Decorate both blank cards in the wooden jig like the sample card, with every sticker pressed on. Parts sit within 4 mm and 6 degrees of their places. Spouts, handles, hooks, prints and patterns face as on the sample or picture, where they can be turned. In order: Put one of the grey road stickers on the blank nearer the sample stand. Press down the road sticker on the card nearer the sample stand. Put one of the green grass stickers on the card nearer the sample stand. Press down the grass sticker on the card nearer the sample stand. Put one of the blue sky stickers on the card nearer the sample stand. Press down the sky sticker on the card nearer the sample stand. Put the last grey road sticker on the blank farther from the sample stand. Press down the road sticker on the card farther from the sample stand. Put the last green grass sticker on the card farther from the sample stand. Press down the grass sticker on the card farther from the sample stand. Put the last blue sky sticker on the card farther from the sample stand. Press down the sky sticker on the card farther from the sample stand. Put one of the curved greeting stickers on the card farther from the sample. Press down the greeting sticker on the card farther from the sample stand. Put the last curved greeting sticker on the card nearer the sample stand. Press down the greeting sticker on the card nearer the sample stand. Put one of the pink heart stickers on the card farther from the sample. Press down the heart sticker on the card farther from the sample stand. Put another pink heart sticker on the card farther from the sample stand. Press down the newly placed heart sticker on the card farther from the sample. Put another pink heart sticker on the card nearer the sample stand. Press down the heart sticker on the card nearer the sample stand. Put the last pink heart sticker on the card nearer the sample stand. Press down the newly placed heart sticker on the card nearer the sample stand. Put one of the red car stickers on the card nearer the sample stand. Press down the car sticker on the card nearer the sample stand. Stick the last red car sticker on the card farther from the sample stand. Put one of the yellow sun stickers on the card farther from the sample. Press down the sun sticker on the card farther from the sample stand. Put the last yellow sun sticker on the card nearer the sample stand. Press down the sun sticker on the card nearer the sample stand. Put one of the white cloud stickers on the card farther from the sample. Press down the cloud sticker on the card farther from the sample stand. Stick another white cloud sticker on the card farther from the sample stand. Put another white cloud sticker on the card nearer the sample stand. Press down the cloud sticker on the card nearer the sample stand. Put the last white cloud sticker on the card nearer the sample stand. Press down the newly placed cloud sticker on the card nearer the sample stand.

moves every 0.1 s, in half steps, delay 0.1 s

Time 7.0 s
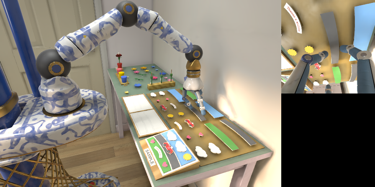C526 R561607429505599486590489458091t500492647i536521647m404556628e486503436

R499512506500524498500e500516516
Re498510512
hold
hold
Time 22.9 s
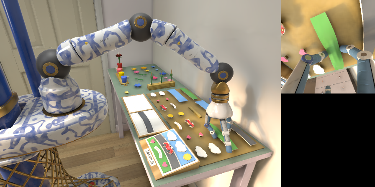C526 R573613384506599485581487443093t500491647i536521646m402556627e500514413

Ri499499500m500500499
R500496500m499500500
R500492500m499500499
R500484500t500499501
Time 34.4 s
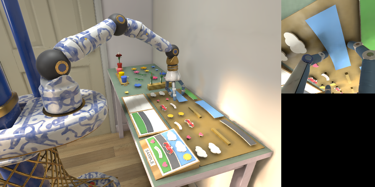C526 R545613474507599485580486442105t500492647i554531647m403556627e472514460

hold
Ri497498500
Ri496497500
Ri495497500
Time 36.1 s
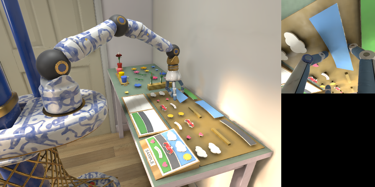C526 R545613474505599484580487442097t500492647i543524647m403556627e473515460

Ri502502500
Ri502501500
Ri502501500
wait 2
R500496500
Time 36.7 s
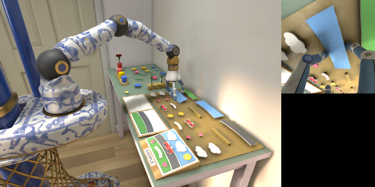C526 R545613474505599484580487442100t500492647i547527647m403556627e473515460

R500492500500500498500
R500484500
R498480498502500498500
R500486498
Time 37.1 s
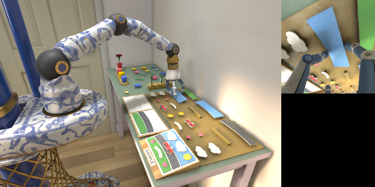C526 R545611474506599484580486442100t500492647i547527647m403556627e472514460

R500494500500500498500
hold
hold
hold
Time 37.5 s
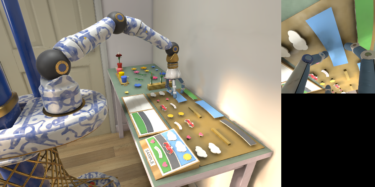C526 R545610474507599485580485442100t500492647i547527647m403556627e472512460

hold
hold
R500498500
hold
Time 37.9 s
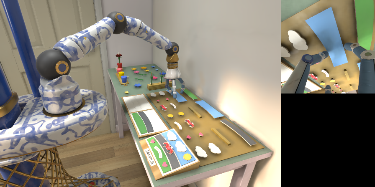C526 R545610474507599485580486442100t500492647i547527647m403556627e472512460

hold
hold
Ri507504500
hold
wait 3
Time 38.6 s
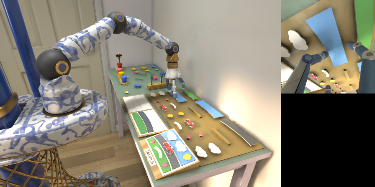C526 R545610474507599485580485442104t500492647i553530647m403556627e472512460

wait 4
R496508499500500502500
R492518499
R494518499
R498512500
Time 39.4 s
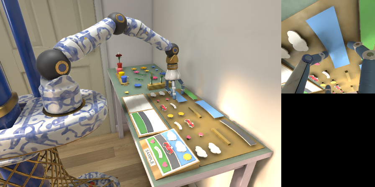C526 R544612474506599485580486442105t500492647i553531647m403556627e472513460

hold
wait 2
Ri495497500
R500500500
hold
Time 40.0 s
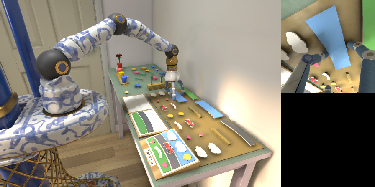C526 R544613474506599485580486442104t500492647i553530647m403556627e472514461

Ri497498500
hold
Ri496498500
Rt500500499i496498500
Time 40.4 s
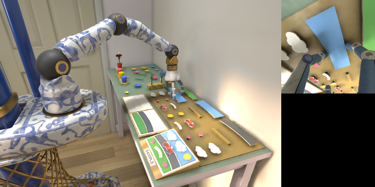C526 R544613474506599485580486442101t500492647i548528647m403556627e472514461

Ri498499500
Ri500501500
Rt500500501i501501500
Rt500500501
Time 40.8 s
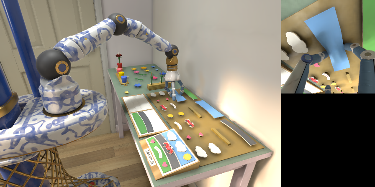C526 R544613474506599485580486442099t500492646i546527647m403556627e472514461

hold
hold
hold
hold
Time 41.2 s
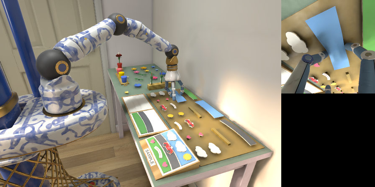C526 R544613474506599485580486442100t500492647i547528647m403556627e472514461

hold
hold
R500496500
R500492500
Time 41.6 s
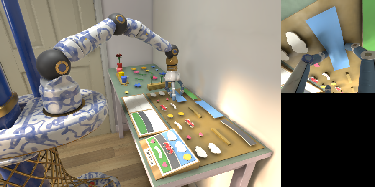C526 R544613474506599485580486442100t500492647i547528647m403556627e472514461

R500484500
R500480500
hold
hold
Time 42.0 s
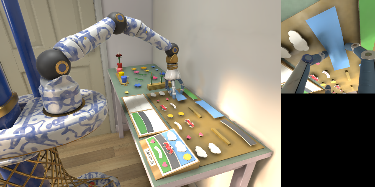C526 R544610474506599485580486442100t500492647i547528647m403556627e471512460

R500500500
hold
R498496498
R495482493
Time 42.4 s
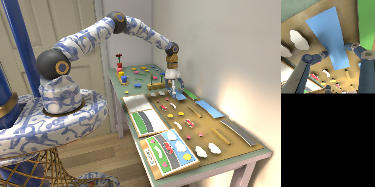C526 R544610474506599485580486442100t500492647i547528647m403556627e471512460

R490466484
R474464458
R458472431
R450484416
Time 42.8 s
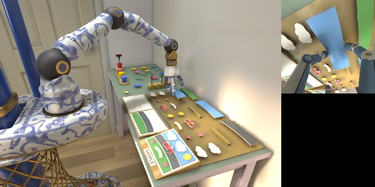C526 R542605470506599485580486442100t500492647i547528647m403556627e468505459

R446492411
R445498409
R443500409
R445500409
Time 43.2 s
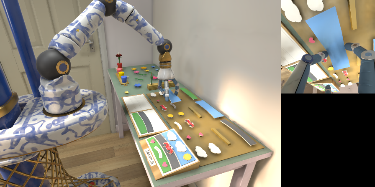C526 R531603452507599485580486442100t500492647i547528647m403556627e462492453

R445498409500502502500
R445498409
R446500411e489466466
R446506413
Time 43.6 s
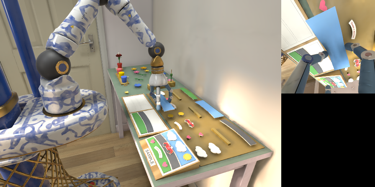C526 R519603433506599486580487441100t500492647i547528647m403556627e459482444

R449512420
R464524440
R481530465
R492522487
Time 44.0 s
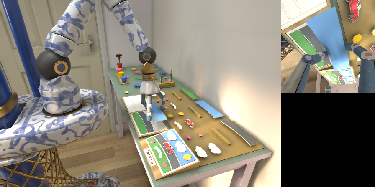C526 R509605417506599486580487441100t500492647i547528647m403556627e460477437

R497508495
hold
hold
R500508500
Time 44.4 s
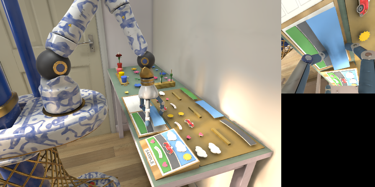C526 R508608415506599485580487441100t500492647i547528647m403556627e462478436

R500516500
R500516500
R500510500
R500504500
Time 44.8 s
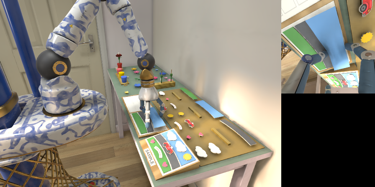C526 R508611415505599485580487441100t500492647i547528647m403556627e464480437

R500502500
hold
hold
Ri504502500
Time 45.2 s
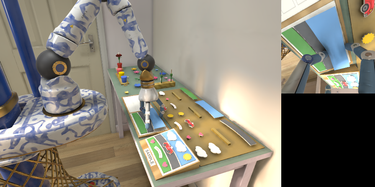C526 R508612415505599485580487441100t500492647i547528647m403556627e465480437

hold
Ri504502500
Ri504502500
hold
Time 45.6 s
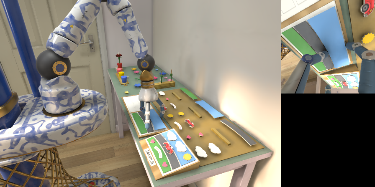C526 R508612415506599485580487441103t500492647i550529647m403556627e465480437

Ri503502500
Ri502501500
Ri502501500
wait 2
R486490496497500504500
R471484492497500510500
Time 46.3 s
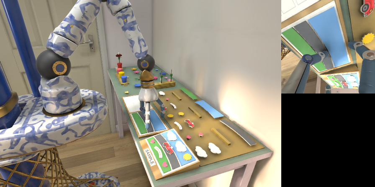C526 R508612415506599485580487441106t500492647i555532647m403556627e465480437

R461488490496500514500
R463500489496502514500
R477510493
R490516497497500504500
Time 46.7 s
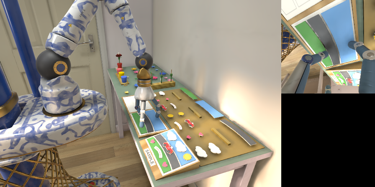C526 R501610413498598483581491441106t500492647i555532647m403556627e462479438

hold
R497506504
R493494521i500499501
R486484542i501497501
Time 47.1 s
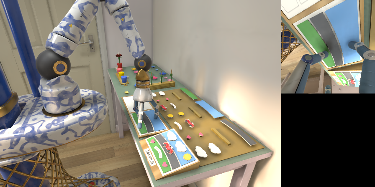C526 R500611413498598482581491441106t500492647i554533646m403556627e462479438

R479488560
R479502562i500499500
R488514543i500501500
R496516516
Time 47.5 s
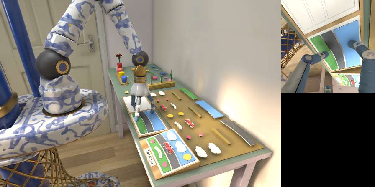C526 R496610424497598482581492441106t500492647i555530647m403556627e456479444

R500510500
R501506494i501501500
R508494475i501502500
R516484448
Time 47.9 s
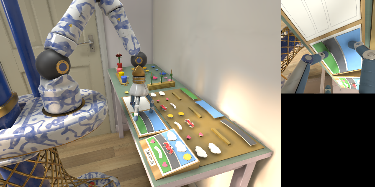C526 R495611426498598482581491442106t500492647i555531647m403556627e456480445

R524484419
R529492401i500499500
R528502403
R524510417500500500500
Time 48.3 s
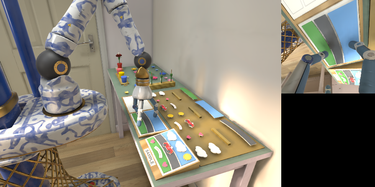C526 R500609411496598482581492441107t500492647i556533647m403556627e462478436

R515516452
R507516483
R500510500
R498508500i499501501
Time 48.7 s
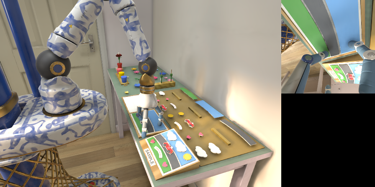C526 R503611400497598482581492442106t500492647i555531646m403556627e469479430

Ri499501501
hold
R500502500i499502502
R504488499
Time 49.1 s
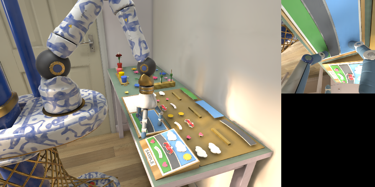C526 R503611400498598483581491442106t500492647i555531646m403556627e469479429

R516472498500502500500
R551470495501504496500i499500500
R584480492501504494500i500499499
R603494489501504494500
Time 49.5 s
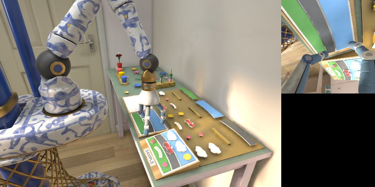C526 R508607399499599483580491440106t500492647i554533648m403556627e468478429

R609498488503504492500i501499499
R609500486503504490500e549542495
R609502488501504490500e547544495
R609502488501504490500e548548489
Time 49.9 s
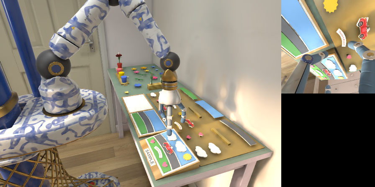C526 R530606396502599485578488438106t500492647i555532647m403556627e477485428

R609502488503504490500
R611502488503504490500
R609502490503504490500
R609502488503504490500
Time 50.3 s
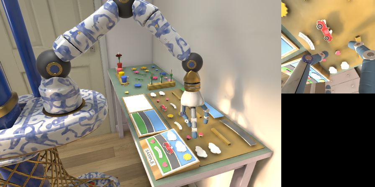C526 R553606394507599486575485435106t500492647i555532647m403556627e487496425

R609502488503502490500
R609504488501502490500
R604508491502504488500
R582514494504504488500
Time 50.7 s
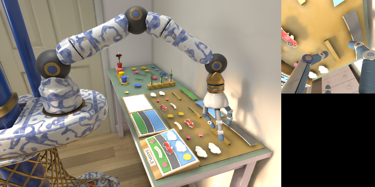C526 R576607391512598487572483433106t500492647i555532647m403556627e497511418

R555520496503504490500
R529514498503502492500
R510506499
hold
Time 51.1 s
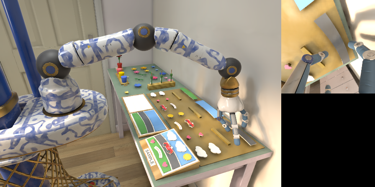C526 R588610390516598488570480431106t500492647i555532647m403556627e502523412

hold
Rt500510493i491494500
Ri486492500
hold
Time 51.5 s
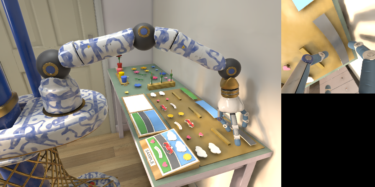C526 R589610390518598489570479431104t500494646i553531647m403556627e502522412

Rt500503498
hold
hold
hold
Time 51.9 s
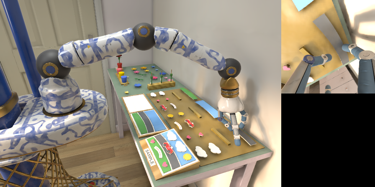C526 R589610390518598489570479431092t500502640i541524647m403556627e502522413

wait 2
R514506502t500499501
R523512505
R519518505
R508516503
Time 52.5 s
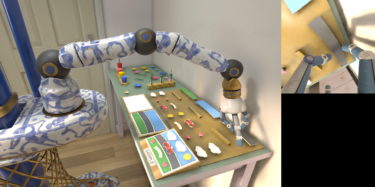C526 R592612391517598488570480431092t500502641i541524647m403556627e503526411

R502512500500500500500
R502508500
R502506500
R500502500
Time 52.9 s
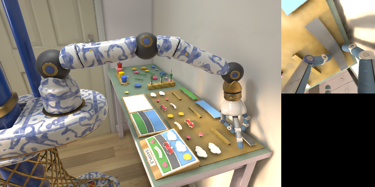C526 R592614391517598488570480431091t500502641i541524647m403556627e504530410

hold
hold
Ri495497500
hold
hold
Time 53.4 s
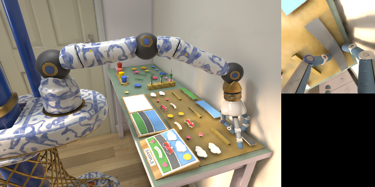C526 R592614391517598488570480431091t500502641i540523647m403556627e504530410

Ri496498500
Ri495497499
Ri495497499
Ri495497499
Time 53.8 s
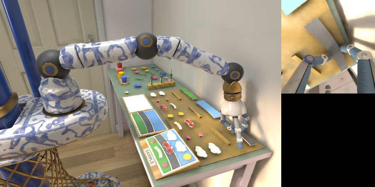C526 R592614391517598488570480431088t500502641i537521647m403556627e504530410

Ri496497499
Rt500499501i496498500
hold
Rt500500501i498499501
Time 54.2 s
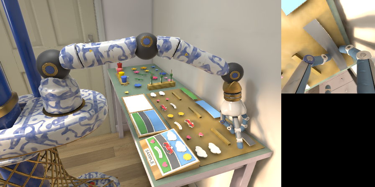C526 R592614391517598488570480431085t500501641i534519646m403556627e504530410

Ri499500501
Rt500502499i501501500
hold
Rt500500499
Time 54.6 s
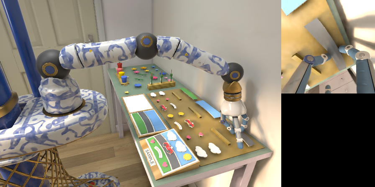C526 R592614391517598488570480431085t500500642i534520647m403556627e504530410

hold
Ri500499500
Ri499499500
hold
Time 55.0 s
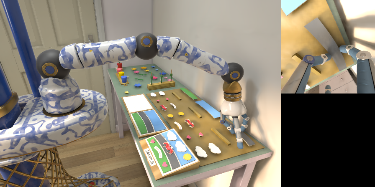C526 R592614391517598488570480431086t500500642i535521647m403556627e504530410

hold
R500496500
R500492500
R500486500
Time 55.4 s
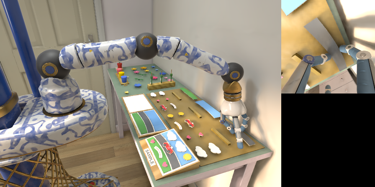C526 R592614391517598488570480431086t500500642i535520647m403556627e504530410

R500482500
R500486500
hold
R500498500
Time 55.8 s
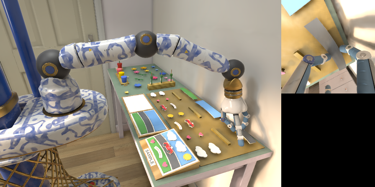C526 R592611391517598488570480431086t500500642i535520647m403556627e504528410

hold
R498496500t500501500
R491482505
R482468513
R455466530
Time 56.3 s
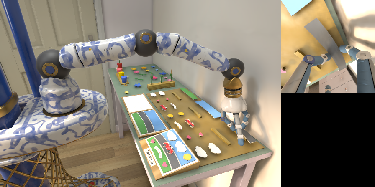C526 R592610391517598488570480431086t500501642i535520647m403556627e503526411

R429474544
R413486554
R409494557e448428567
R407498557e444438563
